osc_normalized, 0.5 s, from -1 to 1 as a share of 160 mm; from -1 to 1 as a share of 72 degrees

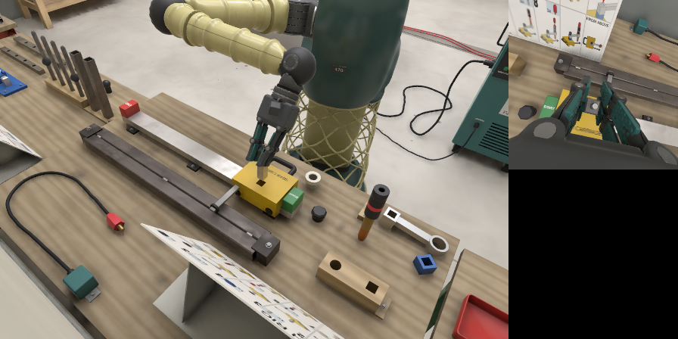R 809 -98 1041, 58 -17 -79, -29 -96 0, 19. Base. Camera 1385 93 1611, -66 -24 -71, -35 94 1

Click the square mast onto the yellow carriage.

[-0.010, -0.021, -0.075, 0.000, 0.000, 0.000, 0.84, 0.000, 0.000, 0.000]
